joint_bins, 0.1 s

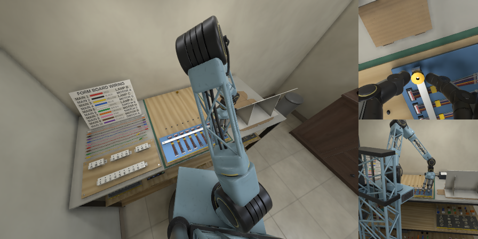R joints -37 42 -49 124 55 39 120, 586 -24 55, 0 1 -100, -99 -15 0, 28, tips 0 -27 176, 30 115 165, 0 24 178, -30 115 165. Torso joints 488. Base. Head 7 54. Camera 13 213 828, 59 7 -81, 12 -99 0

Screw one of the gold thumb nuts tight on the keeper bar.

133 125 134 128 122 124 104 47 128 128 128 128 130 126 128 128 128 128 128 128 128 128 128 128 128 128
